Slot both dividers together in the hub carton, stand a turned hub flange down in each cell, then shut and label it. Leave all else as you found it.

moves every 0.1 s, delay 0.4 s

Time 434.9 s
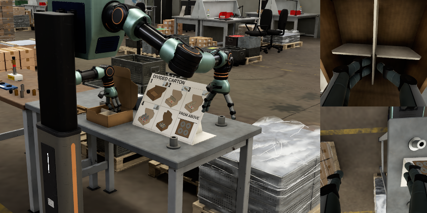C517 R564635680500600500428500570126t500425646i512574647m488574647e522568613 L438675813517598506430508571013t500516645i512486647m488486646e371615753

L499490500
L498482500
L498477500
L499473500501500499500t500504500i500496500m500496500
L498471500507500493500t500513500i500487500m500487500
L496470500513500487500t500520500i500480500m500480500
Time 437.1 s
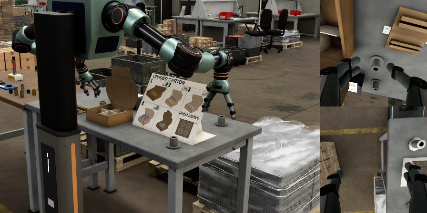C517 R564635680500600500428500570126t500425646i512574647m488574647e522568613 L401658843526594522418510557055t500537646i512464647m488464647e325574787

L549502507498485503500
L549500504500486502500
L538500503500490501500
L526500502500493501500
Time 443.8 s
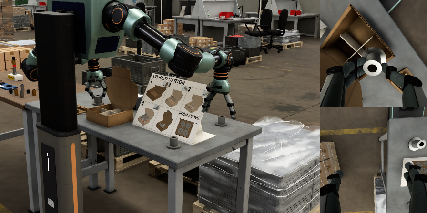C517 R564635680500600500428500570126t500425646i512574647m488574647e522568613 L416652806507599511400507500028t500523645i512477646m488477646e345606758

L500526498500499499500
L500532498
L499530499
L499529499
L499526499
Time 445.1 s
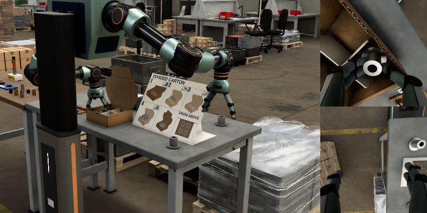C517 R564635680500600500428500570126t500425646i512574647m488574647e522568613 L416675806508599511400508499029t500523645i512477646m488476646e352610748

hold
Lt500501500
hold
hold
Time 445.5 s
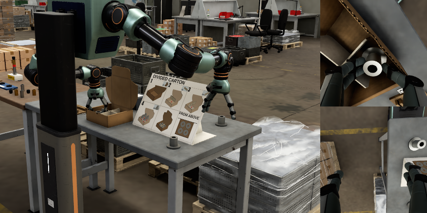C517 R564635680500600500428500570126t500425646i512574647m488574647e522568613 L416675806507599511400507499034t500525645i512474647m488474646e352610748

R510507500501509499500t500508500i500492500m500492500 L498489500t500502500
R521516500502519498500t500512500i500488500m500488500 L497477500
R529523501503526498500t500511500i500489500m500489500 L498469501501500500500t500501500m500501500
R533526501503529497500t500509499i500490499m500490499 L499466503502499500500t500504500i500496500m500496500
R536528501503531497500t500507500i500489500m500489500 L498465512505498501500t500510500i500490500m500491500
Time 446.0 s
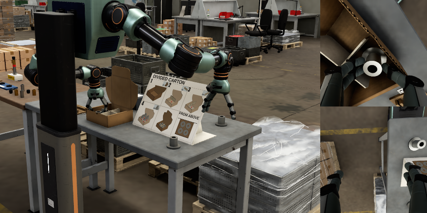C517 R564635680500600500428500570126t500425646i512574647m488574647e522568613 L416675806507599511400507499034t500525645i512474647m488474646e352610748

R535528501503532496500t500506500i500489500m500489500 L497469520508496501500i500491500
R534527501502531496500t500506500i500488500m500488500 L497477521508496500500
R533525501502530496500t500507500i500489500m500489500 L497484517507497500500m500497500
R527519501502524497500t500507500i500489500m500489500 L498492509
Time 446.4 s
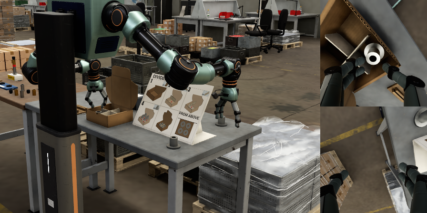C517 R576644681503600504457498590106t500438646i512561647m488561647e519582622 L416663806507599512400507499037t500528645i512473647m488473646e348608752

R519514500502517497500t500508500i500489500m500489500 L498497502
R510507499501508498500t500508500i500495500m500495500 L498499499501500500500
R503501499500503499500t500509500i500495500m500495500
Rt500509500
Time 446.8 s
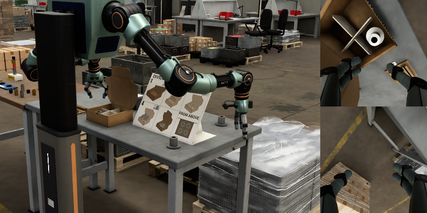C517 R592657682508600505502495600085t500445646i512547647m488547647e520591636 L415652815505597523400507494054t500537645i512465647m488465646e345606758

Rt500504500i500499500m500499500
Rt500505499i500493499m500493499
Rt500503500i500499500m500499500
R499499499t500507499i500495499m500495499
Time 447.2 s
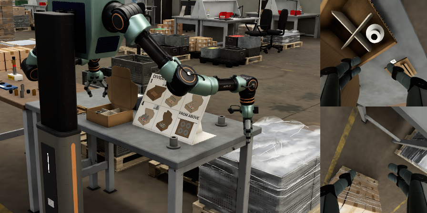C517 R598661682511599505518493598067t500455646i512539647m488539647e521592642 L414652816505597525400507494055t500537645i512465647m488465646e345606758

R498498499t500502500i500502500m500502500 L499500501
hold
L499499500
hold
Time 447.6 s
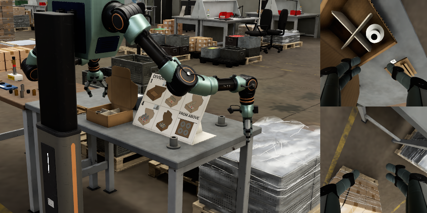C517 R598661682511599505518493598056t500462645i512534646m488534646e521592642 L414652816505597525400507494055t500537645i512465647m488465646e345606758

hold
B499498501
B495494506
B489489514
B483482521
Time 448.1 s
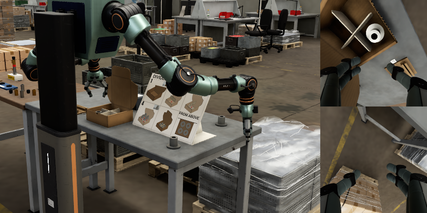C517 R597661682511599505518493598055t500463645i512535646m488535646e521592642 L415652816505597525400507494055t500537645i512465647m488465646e345606759

B478476528
B474470534
B470465540
R501500498 B466461544
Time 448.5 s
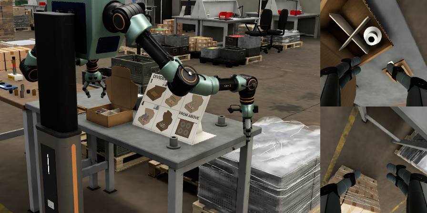C517 R598661684511599505515493599056t500463645i512536646m488536646e522592640 L411652812504597525401507491055t500537645i512465647m488465646e344606754

B462457550
B460453554
B458451557
B455447560
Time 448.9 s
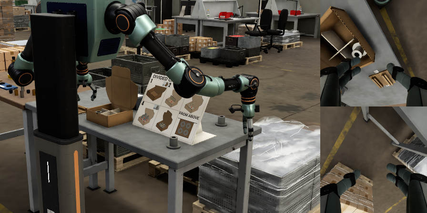C517 R599660685511599506504493600056t500463645i512536646m488536646e528592635 L400652792502597525402507481055t500537645i512465647m488465646e339606730

B456447560
B455446561
B455446561
B455447560
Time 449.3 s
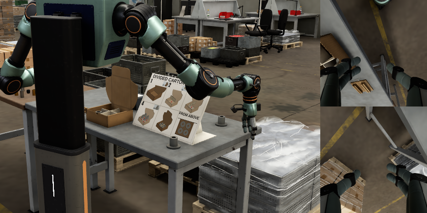C517 R601660689509599508487493599056t500463645i512536646m488536646e540592628 L387652761497597525407507464055t500537645i512465647m488465646e338606691

B457450558
B460453554
B462455552
B466460546
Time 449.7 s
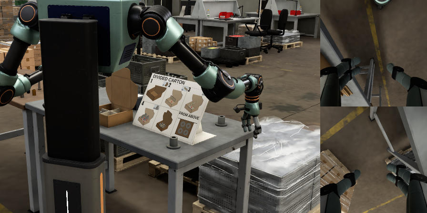C517 R603660693508599510469493595056t500463645i512536646m488536646e553592622 L379652725493597524415507448055t500537645i512465647m488465646e344606647

B468464542
B473470535
B477475529
B482481523
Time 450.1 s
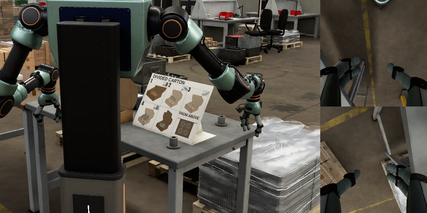C517 R604660696506599511456493589056t500463645i512536646m488536646e567592619 L378651695489597523423507436055t500537645i512465647m488465646e356606609

B487486517
B494493509
B498496504
B499493506
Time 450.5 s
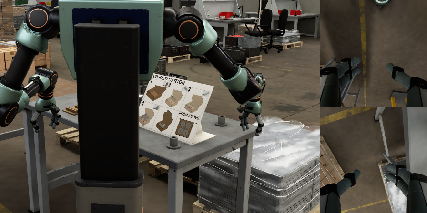C517 R605660699505599511445493583056t500463645i512536646m488536646e576592618 L380652671486597522432507427055t500537645i512465647m488465646e367606584

B498485514
B497476522
B496468529
B494459537
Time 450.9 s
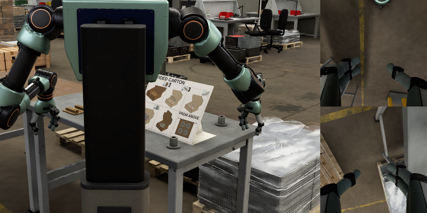C517 R604660701504599511443493582056t500463645i512536646m488536646e579592618 L380652666486597521434507425055t500537645i512465647m488465646e371606577

B494453543
B494447549
B494443553
B493438557
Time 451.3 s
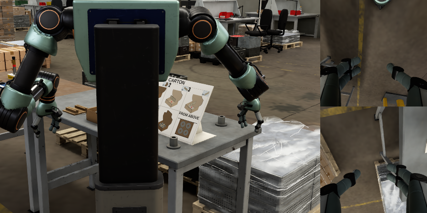C517 R606660710504599512437493577056t500463645i512536646m488536646e586592624 L385652659485597520439507421055t500537645i512465647m488465646e381606570

B493433561
B493432563
B493431564
B493431562
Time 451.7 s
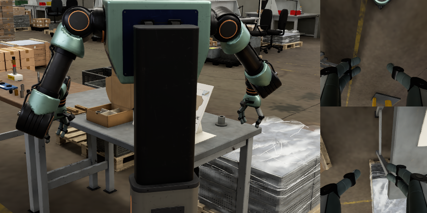C517 R608660728502599512426493567056t500463645i512536646m488536646e600592639 L398652644482597518452507412055t500537645i512465647m488465646e406606556

B494431563
B494434561
B494438558
B494442553
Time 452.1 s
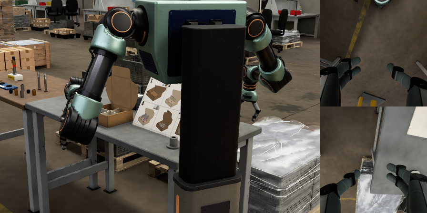C517 R608660751499599512415493552056t500463645i512536646m488536646e616592662 L417652628478597514470507405055t500537645i512465647m488465646e441606544

B494446550
B494452544
B495459538
B495466532
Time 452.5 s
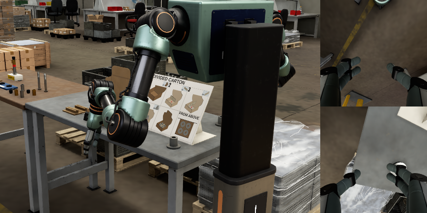C517 R603661773497599512407493535056t500463645i512536646m488536646e627592687 L438652617476597509488507401055t500537645i512465647m488465646e477606538

B496475523
B498483516
B499492508
hold
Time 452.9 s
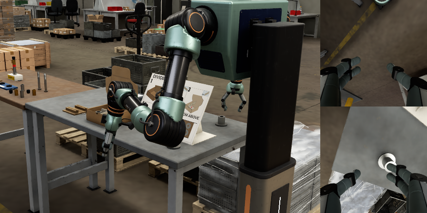C517 R597661787495599511403493523056t500463645i512536646m488536646e632592707 L453652611475597506501507400055t500537645i512465647m488465646e504606539

hold
hold
hold
hold
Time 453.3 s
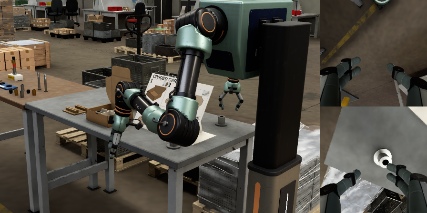C517 R594661791495599511402493519056t500463645i512536646m488536646e633592714 L458652610475597505505507400055t500537645i512465647m488465646e514606539

hold
hold
hold
R498500499
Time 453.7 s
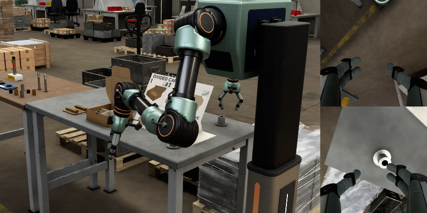C517 R594660791495599511402493519056t500463645i512536646m488536646e634592714 L458652609475597505505507400055t500537645i512465647m488465646e514606540

R490508502
R482517505t500504500i500496500m500496500
R479522505501499500500i500497500m500497500
R482525504t500514498i500490499m500490499
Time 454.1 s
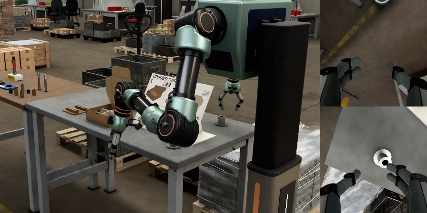C517 R594661791495599511402493519056t500463645i512536646m488536646e634592714 L458652610475597505505507400055t500537645i512465647m488465646e514606540

R490522502t500503500i500498500m500498500
R497517500t500512498i500490499m500490499
R501509498t500495501i500502501m500502501
hold
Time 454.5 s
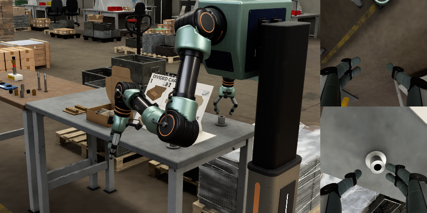C517 R587669793495599511402493518050t500466645i512533646m488533646e624595715 L458652610475597505505507400055t500537645i512465647m488465646e514606540

R501499499t500493501
Rt500504500i500495500m500495500
Rt500505500i500495500m500495500
Ri500494500m500494500
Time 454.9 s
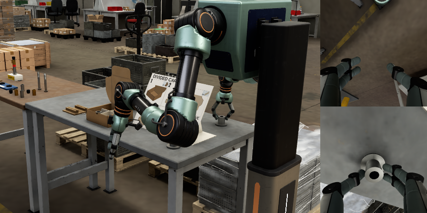C517 R585675793495599512402493518038t500473645i512528646m488528646e617595715 L458652610475597505505507400055t500537645i512465647m488465646e514606539

Rt500505500i500495500m500495500
R501499499t500505500i500495500m500495500
Rt500502500i500499500m500499500
Rt500508498i500493498m500493498
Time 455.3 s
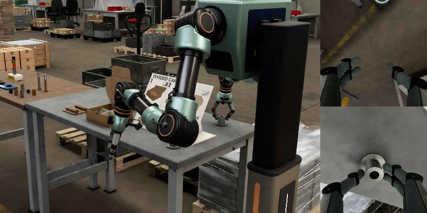C517 R585675794495599512402493518037t500473645i512526647m488526647e617595715 L458652610475597505505507400055t500537645i512465647m488465646e514606540

Rt500516494i500487495m500487495
Rt500519493i500485495m500484495
Rt500516494i500487496m500486496
R500499499t500517494i500486496m500486496
hold
Rt500516494i500487496
hold
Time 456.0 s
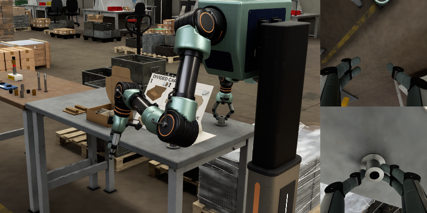C517 R585675793495599512402493518029t500477645i512522646m488522646e617595715 L458652610475597505505507400055t500537645i512465647m488465646e514606539

hold
R501484498
R501469497m500487496
R500460490500500500500
R498459478i500488496
R496466464500501500500t500515495
R494476454500502500500
R493482450499502500500
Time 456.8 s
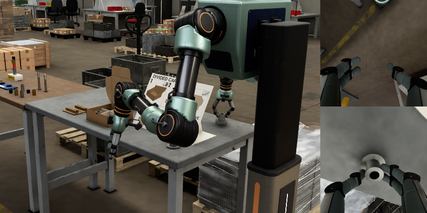C517 R585670793495599512402493518029t500477645i512522646m488522646e621595715 L458652610475597505505507400055t500537645i512465647m488465646e514606539

R493484453499502500500
R495488463
R496491473500501500500
R498494486
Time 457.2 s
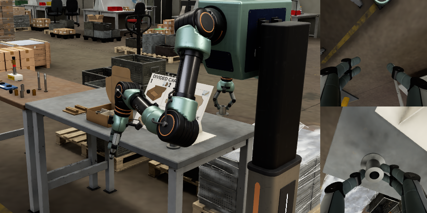C517 R584656779496599512402493520029t500476645i512522646m488522646e635596709 L458652610475597505505507400055t500537645i512465647m488465646e514606539

hold
hold
hold
B499504494
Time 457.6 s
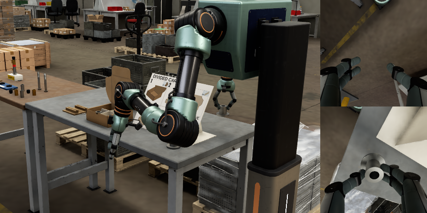C517 R582652763496599512403494522029t500476645i512522646m488522646e643597703 L458652610475597505505507400055t500537645i512465647m488465646e514606540

B497512484
B495520472
B493528461
B491536451
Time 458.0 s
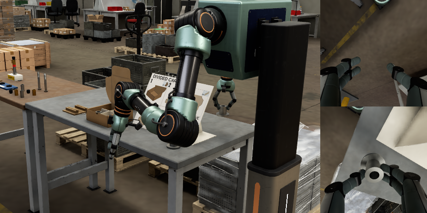C517 R581652762496599512403494522029t500476645i512522646m488522646e643597702 L458652610475597505505507400055t500537645i512465647m488465646e514606540

B490542442
B489546436
B489550431
R500499500 B489554425
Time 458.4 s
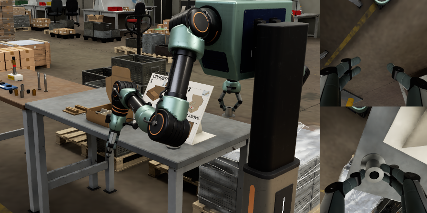C517 R590652755497599512405494530029t500476645i512522646m488522646e647597690 L455652613475597507497506400055t500537645i512465647m488465646e505606538

B489555422
B488554424
B488554424
B489552428
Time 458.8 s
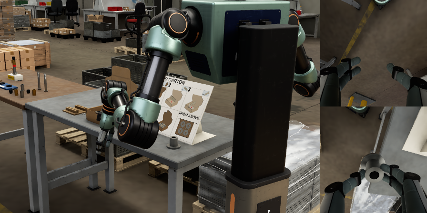C517 R606652733499599512412494547029t500476645i512522646m488522646e650597659 L447652619477597512478507403055t500537645i512465647m488465646e482606537

B490549432
B490544438
B491537447
B493530457
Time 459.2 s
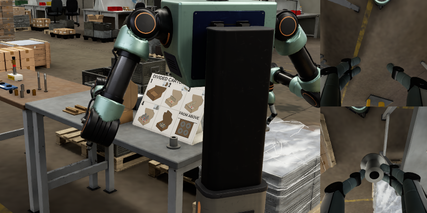C517 R620651704502599512426494566029t500476645i512522646m488522646e646597622 L439652631481597517456507411055t500537645i512465647m488465646e454606542

B494524466
B496516478
B498508489
B500503497
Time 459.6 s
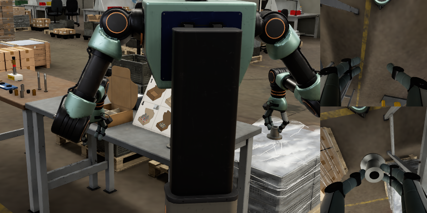C517 R626651678505599512439494579029t500476645i512522646m488522646e636597593 L434652641484597520440507421055t500537645i512465647m488465646e433606551

B502504499
B504509498
B506513496
B508518494
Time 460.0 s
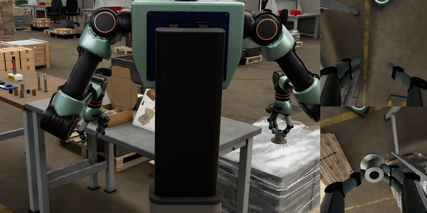C517 R627651668506599511445494584029t500476645i512522646m488522646e631597582 L433652645486597521434507425055t500537645i512465647m488465646e425606556

Ri500489497m500488497 B510522493
B511527492
B513530490
B515534489
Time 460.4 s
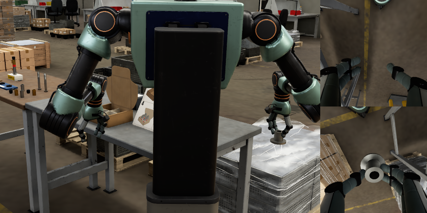C517 R626652669505599511446494584029t500476645i512522646m488522646e628597583 L432651647486597521433506426055t500537645i512465647m488465646e422606558

Rt500514495m500488496 B517537488
B519541486
Ri500490497m500489496 B520544485
B521548484
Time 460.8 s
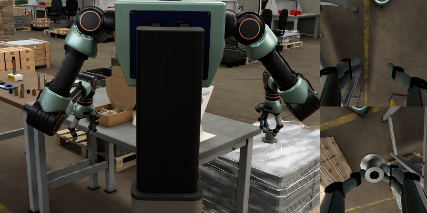C517 R617652671506599511448494585029t500476645i512522646m488522647e617597585 L422652654486597522431507427055t500537645i512465647m488465646e410606565

B522550484
B525553483
B525555482
B526557481
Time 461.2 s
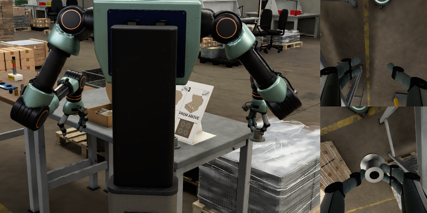C517 R604652675506599511452494587029t500476645i512522646m488522647e600597589 L408652666487597522428507430055t500537645i512465647m488465646e393606578

B527559480
B529562479
B529563479
B530565479
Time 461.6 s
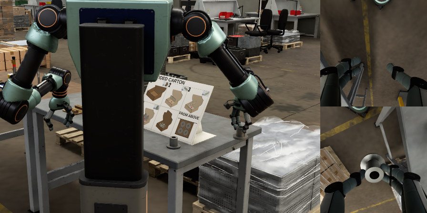C517 R586652680507599510457494590029t500476645i512522646m488522647e578597595 L391652682488597523425507434055t500537645i512465647m488465646e371606595

B530568478
B530567478
B531567478
B532569477
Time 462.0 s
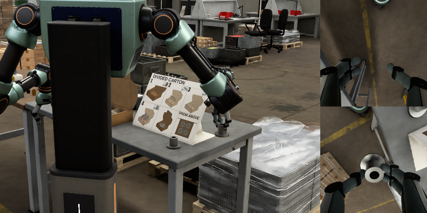C517 R567652688507599510462494592029t500476645i512522646m488522647e554597603 L372652702490597523421507439055t500537645i512465647m488465646e347606616

B531568478
B531567478
B531566478
B531566478
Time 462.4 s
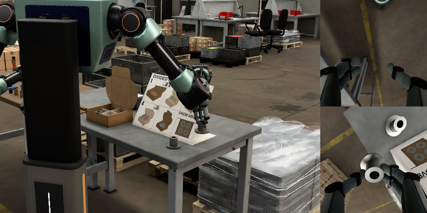C517 R546651698508599509469494595029t500476645i512522646m488522647e527597614 L352652725492597524417507445055t500537645i512465647m488465646e321606641

B529564479
B529564479
B528562479
B528561480
